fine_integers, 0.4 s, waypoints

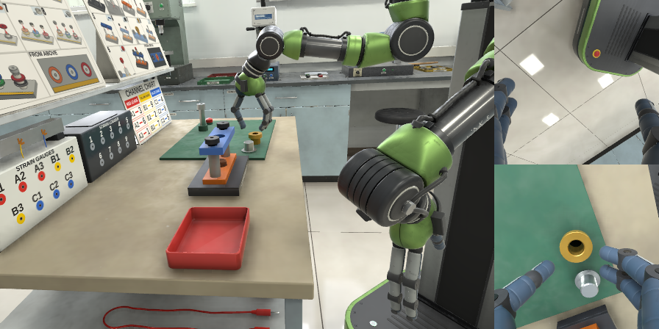R 343 -467 871, -2 2 -100, -50 86 3, 49, tips 0 -33 145, 12 33 147, -12 33 147. L 418 115 741, -30 7 -95, -94 -19 28, 126, tips 0 75 145, 12 -74 147, -12 -74 147. Base. Camera 884 341 1114, -50 -79 -36, -83 55 -5
34320,-46730,87117,8133,-30255,-423,4870,0,-3300,14526,1152,3298,14682,-1152,3260,14689,41755,11543,74077,22867,-19035,-4185,12610,0,7518,14543,1152,-7409,14653,-1152,-7409,14653,0,0,0

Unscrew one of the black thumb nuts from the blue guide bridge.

46618,-38827,95275,986,-31301,-261,5535,0,-3660,14521,1151,3647,14678,-1151,3666,14684,41785,11527,74060,22858,-19029,-4183,12610,0,7519,14542,1152,-7410,14652,-1151,-7410,14652,0,12,-2
